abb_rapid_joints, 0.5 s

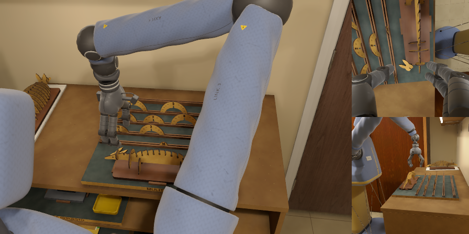R joints 126 18 -111 115 -69 28 15, 624 24 159, -2 -2 -100, -99 15 1, 79, tips 0 -52 177, 15 50 178, -15 50 178. Torso joints 587. Base. Camera -147 -307 905, 75 14 -65, 14 -99 -4
MoveAbsJ [125.6,17.7,-110.6,115.4,-68.8,27.7,15.0], vmax, fine, tool0;
g_MoveTo 79.1;
Set_thumb [0.0,-51.7,176.6];
Set_index [15.2,50.2,178.0];
Set_middle [-15.2,49.7,177.8];
Set_torso [587.1];
Set_base [0.0,0.0,0.0];

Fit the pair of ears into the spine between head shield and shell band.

MoveAbsJ [123.2,15.0,-108.3,111.5,-69.6,26.1,53.4], vmax, fine, tool0;
Set_thumb [0.0,-51.1,176.5];
Set_index [15.2,50.8,177.8];
Set_middle [-15.2,50.0,177.8];
Set_torso [588.2];
